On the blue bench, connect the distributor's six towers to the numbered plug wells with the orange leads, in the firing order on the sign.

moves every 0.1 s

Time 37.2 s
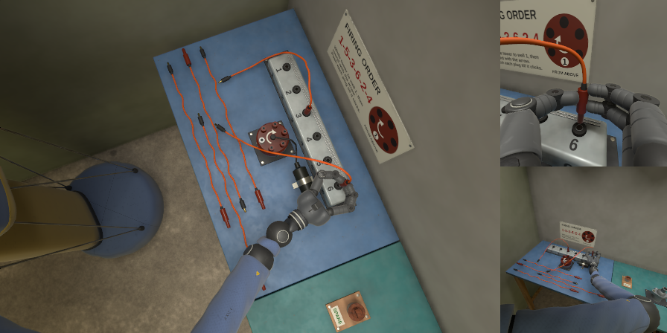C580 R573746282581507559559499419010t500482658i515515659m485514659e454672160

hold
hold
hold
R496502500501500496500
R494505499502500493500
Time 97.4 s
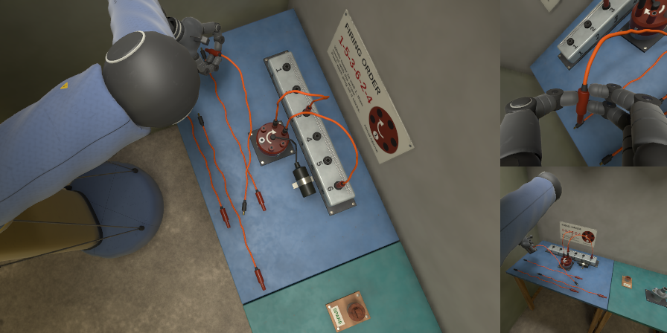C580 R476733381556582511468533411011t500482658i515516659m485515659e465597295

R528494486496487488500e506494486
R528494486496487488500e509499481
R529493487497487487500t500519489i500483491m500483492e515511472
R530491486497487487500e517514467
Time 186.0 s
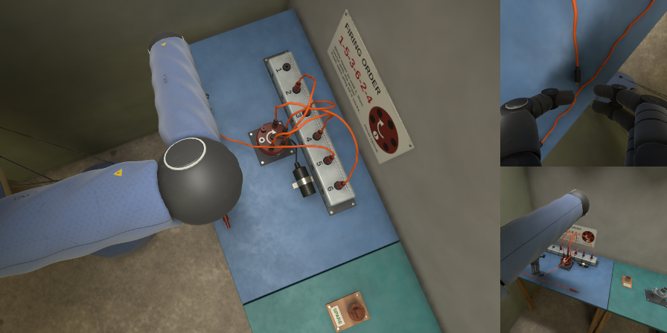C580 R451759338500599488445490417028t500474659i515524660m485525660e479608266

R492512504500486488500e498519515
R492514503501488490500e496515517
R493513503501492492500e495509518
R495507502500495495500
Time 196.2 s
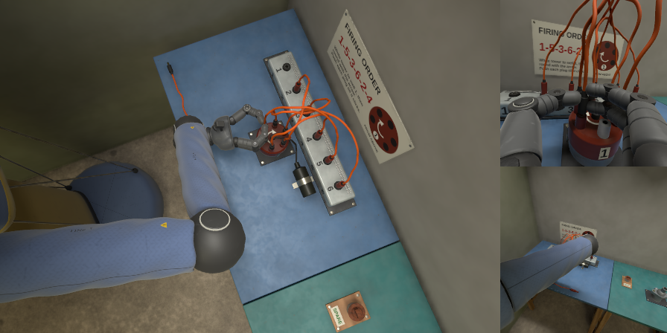C580 R512746328598495519519495402006t500485657i515512660m485515659e480654244

hold
R498503500
R498506500
R498508500
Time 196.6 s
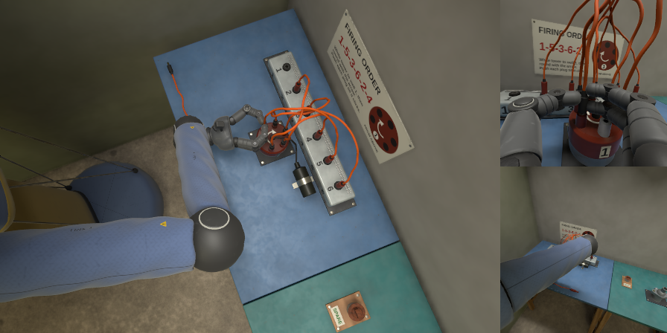C580 R512747328598495519519495402006t500485657i515512660m485515659e479655245

R497511500
R497511501
R497512500500500500500
hold
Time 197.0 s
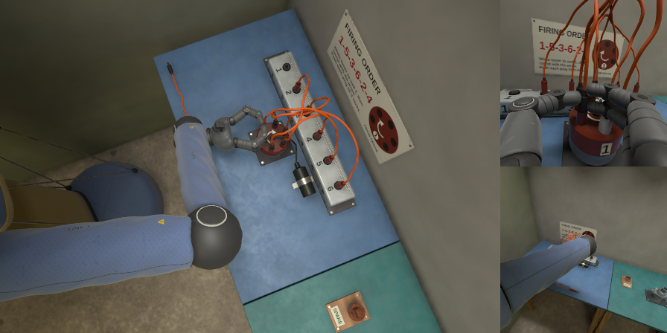C580 R512748328598494519519496402006t500485657i515512660m485515659e479656246

hold
R497507500
R497502500
R497501500
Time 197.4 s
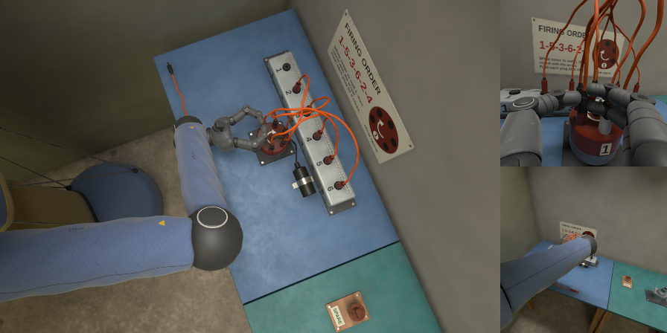C580 R512748328598496519519495402006t500485657i515512660m485515659e479656245

hold
hold
Rt500517489i500484491m500485492
Rt500506496i500496496m500495497
Rt500492500i500509499m500507500
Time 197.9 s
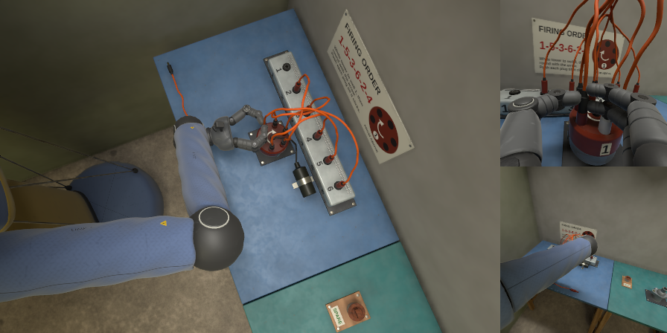C580 R512748329598495519519495402008t500484658i515513660m485516660e479656245

Rt500487503i500514500m500511501
Rt500486503i500514500m500511501
Rt500492501i500508501m500510501
Rt500498499m500508500
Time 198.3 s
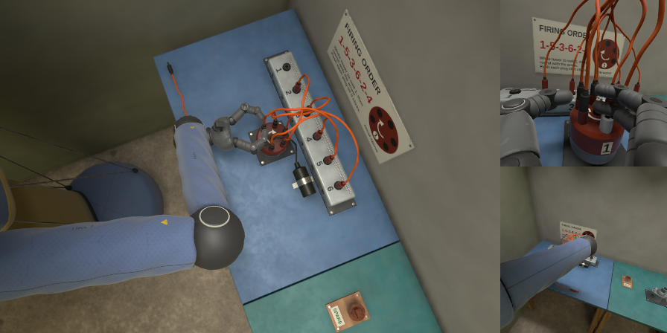C580 R512748329598495519519495402034t500471659i515527660m485527660e479656245

Rt500501499
hold
Rm500501500
R496498500501500501500m500499500
R491497499503500502500m500498500
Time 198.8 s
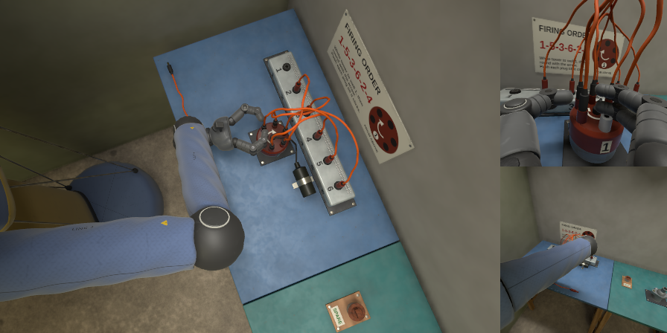C580 R511748328598496519519496402034t500472659i515527660m485531660e479656245

R488497498507500504500
R489497498512499507500m500497500e502489497
R491496499515499510500m500497500e504484497
R491497500516500511500m500497500e504485495
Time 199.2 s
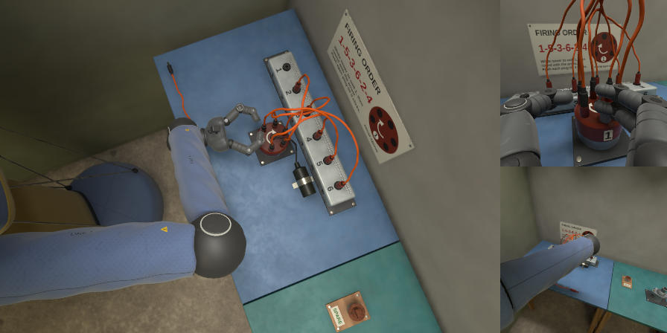C580 R507747327598503520520514403033t500472659i515527660m485528660e480653242

R492497500515500510500
R492496499515500510500
R492494498515501511500
R492495498515501511500
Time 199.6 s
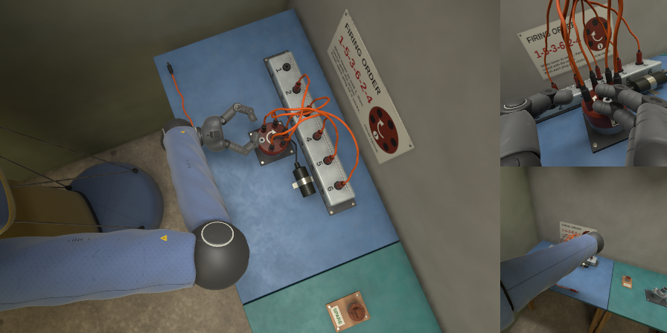C580 R504747327597514521514539409032t500472659i515527660m485526660e481648237

R491495499515501511500
R491494500514501511500
R491494499514501511500
R491495499514502511500
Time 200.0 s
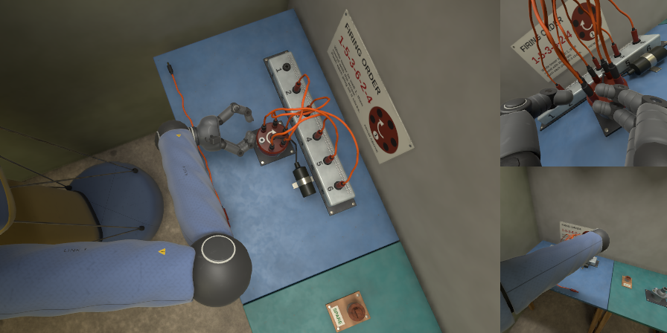C580 R500745326594525524504560420032t500472659i515527660m485526660e483642232

R491494499514503511500
R491494498514502511500
R490493498514502511500
R490492499513503512500
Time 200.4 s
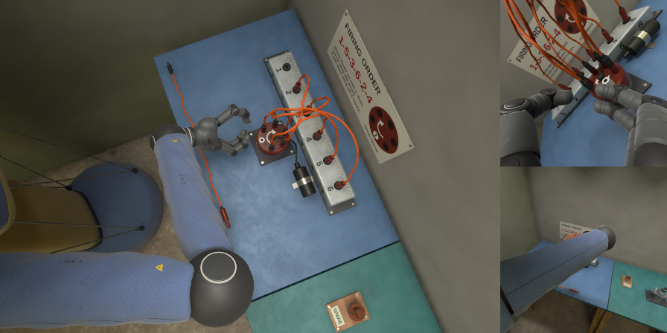C580 R497743325590535527490576435032t500472659i515527660m485526660e483636225

R489493499513503512500
R489493498513503512500
R489491499513504512500
R489492497512504513500
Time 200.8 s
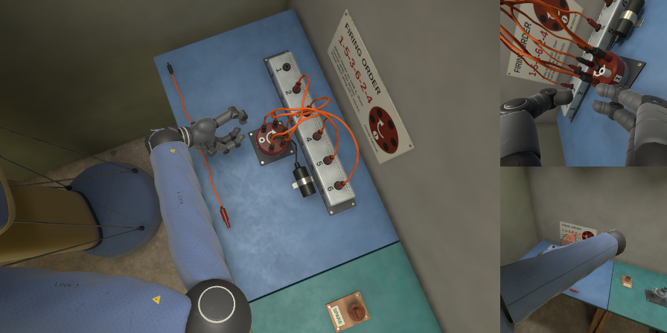C580 R493741324584546529471583453032t500472659i515527660m485526660e482638212

R488491496513504513500
R487490495513504512500
R488491494512505512500
R489491492511506513500
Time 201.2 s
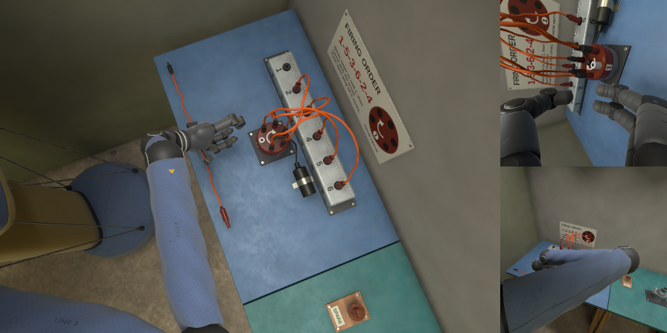C580 R489738321576556533452583472032t500472659i515527660m485526660e476648193

R491492488511506513500
R492491486511507512500
R493492484511508512500
R493494482510509512500
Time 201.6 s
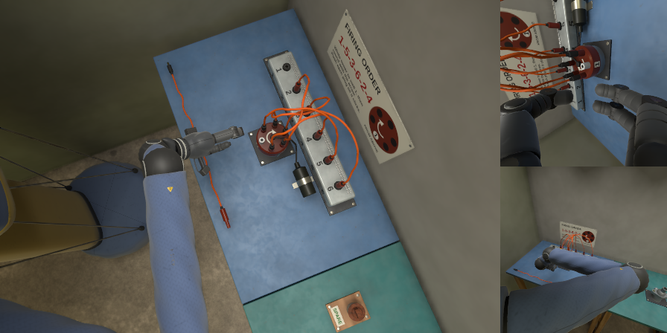C580 R485736315568564535434575492032t500472659i515527660m485526660e470655179

R493495480509510512500
R494495479508511511500
R495496477508512511500e492490479
R495498477508513510500
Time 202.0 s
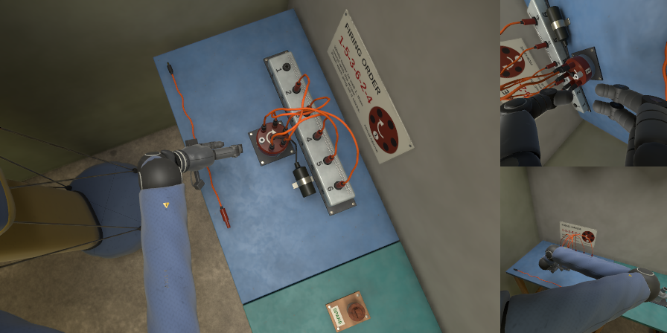C580 R483735305562571534422562513032t500472659i515527660m485526660e467652171

R496498477507514509500
R495498478506514509500
R496499478506515508500
R496500479506516508500
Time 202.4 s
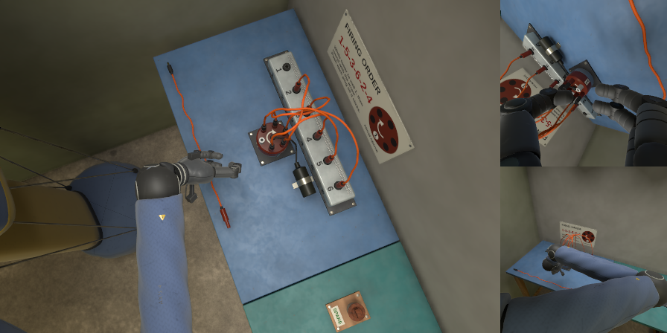C580 R482735294559575529421548537032t500472659i515527660m485526660e465650165

R496501479505516507500
R496501480505516507500
R496502481505517507500
R497503482504517506500e502492499
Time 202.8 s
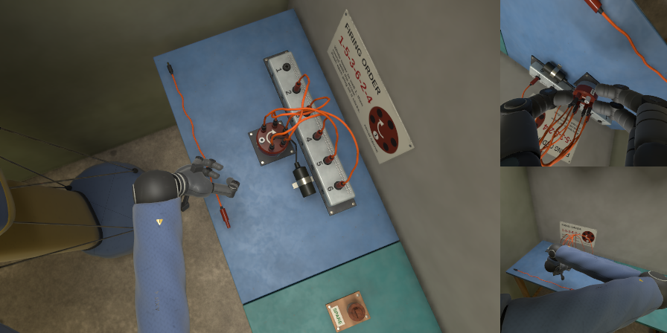C580 R480736285557579522428535560032t500472659i515527660m485526660e464648164

R497503483504517506500e505483501
R497503484504517506500e507476502
R497504484504517506500e507474503
R498503485505517506500e504472503
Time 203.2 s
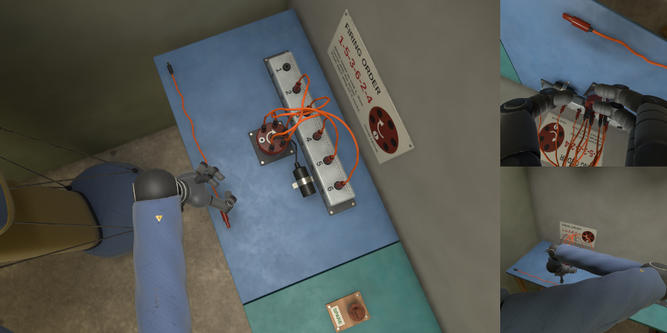C580 R480739277554583514443524579032t500472659i515527660m485526660e467639166

R497504486505517506500e504473502
R497504487504516506500e502481501
R498505488504516506500e503483503
R498506489504517506500e501487502
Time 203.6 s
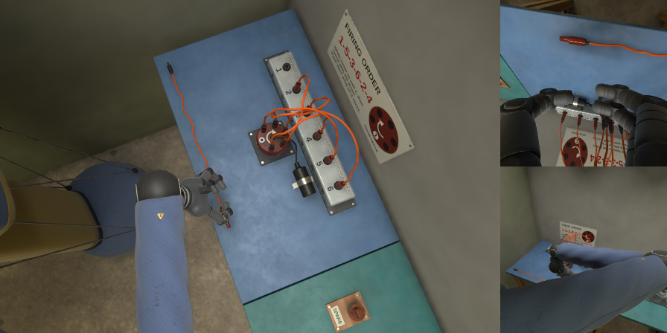C580 R479742270550586508464513592032t500472659i515527660m485526660e469629168

R498505490504517506500
R498505490504517506500e499497498
R498507490503517505500e501491501
R499505492503517505500e501491501
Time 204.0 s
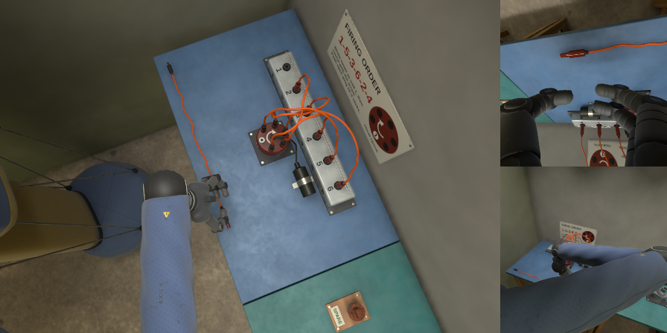C580 R479745265543590501488504599032t500472659i515527660m485526660e470626170

R499505493504517505500e498495497
R497509492504517505500
R498506493504517505500
R499504494503517504500
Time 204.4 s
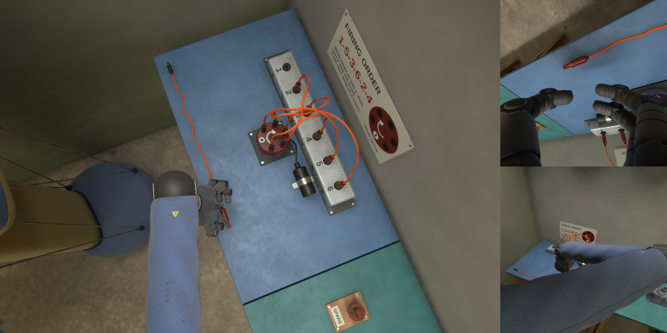C580 R479749262536593496515498599032t500472659i515527660m485526660e469625169

R499505495502513503500
R499502499501506502500
R498499500
hold
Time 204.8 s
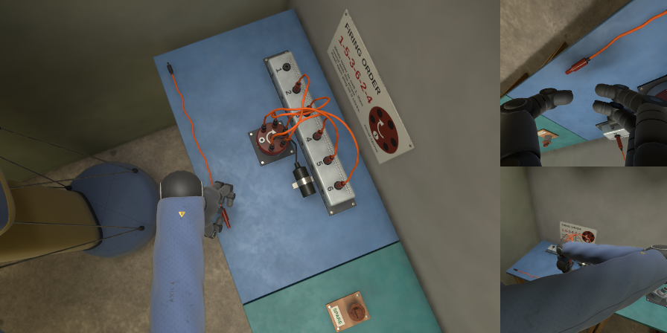C580 R479750260532594494527497596032t500472659i515527660m485526660e470626169

hold
R499502498501508502500
R499505496503515503500
R499506496503517504500e498503496
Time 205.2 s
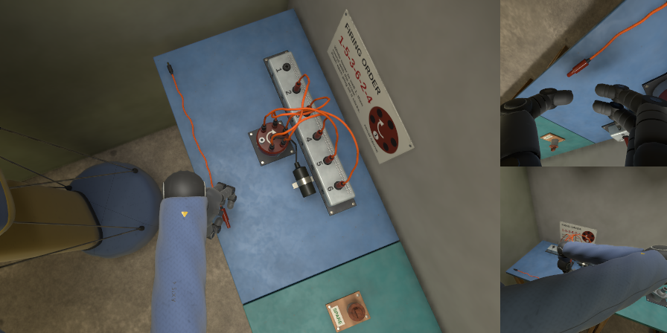C580 R479752259529595493538496593032t500472659i515527660m485526660e469627169

R499506496503518504500e499501496
R499506497503518504500e498503498
R498506496503518504500e497504496
R499506496502517503500e498505498
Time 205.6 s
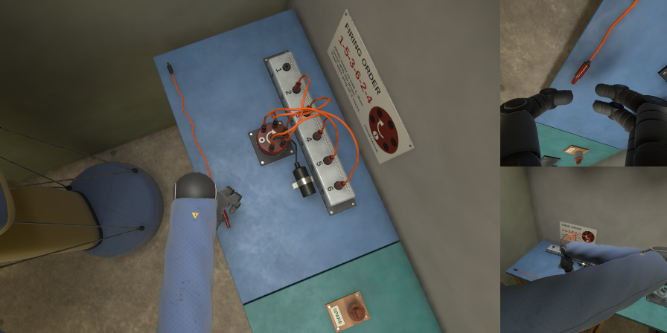C580 R479755257520597490562495578032t500472659i515527660m485526660e469627169

R499506497502517503500e499503498
R499506498502518503500e499504498
R499505498502518504500
R499505498501517504500
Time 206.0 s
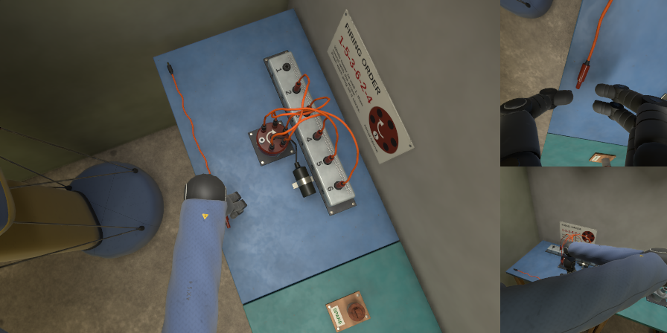C580 R479759256512599488581497558032t500472659i515527660m485526660e469629169

R499506497501517503500
R499508497501516502500
R499510497500513502500
R498506498500507501500
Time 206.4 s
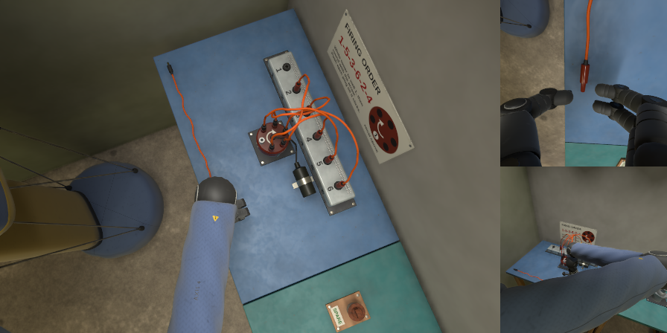C580 R478763254505599487593500537032t500472659i515527660m485526660e469632169

R499501500
hold
hold
R496507507
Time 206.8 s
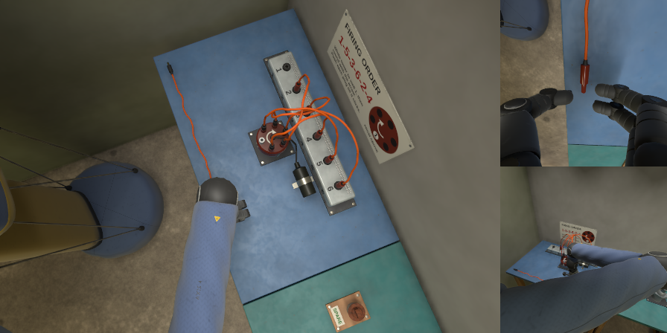C580 R478764254505599487593500536032t500472659i515527660m485526660e469632169

R494515513501499500500e505508513
R493518515
R494518514
R496516507
